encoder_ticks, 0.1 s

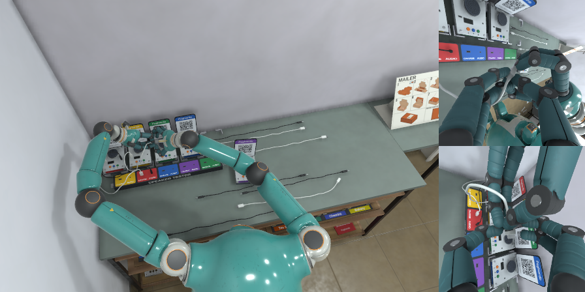R joints 112 1 -48 50 -120 52 -127, 592 328 305, 45 70 -55, 76 2 65, 25, tips 0 -22 130, 12 21 130, -12 20 130. L joints 137 87 -121 72 -23 71 -81, 572 335 319, 24 -64 -73, 11 -73 68, 0, tips 0 7 144, 12 -10 147, -12 0 144. Torso joints 438. Base. Camera -261 104 1388, 59 -4 -80, -9 -100 -1
3323,2063,1498,2618,678,2644,599,25,0,-22,130,12,21,130,-12,20,130,3603,3033,671,2871,1791,2854,1130,0,0,7,144,12,-10,147,-12,0,144,438,0,0,2048

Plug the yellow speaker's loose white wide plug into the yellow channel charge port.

3324,2061,1498,2616,678,2644,598,25,0,-22,129,12,21,130,-12,20,130,3602,3033,671,2870,1791,2855,1129,0,0,-6,138,12,2,142,-12,4,142,438,7,-28,2083
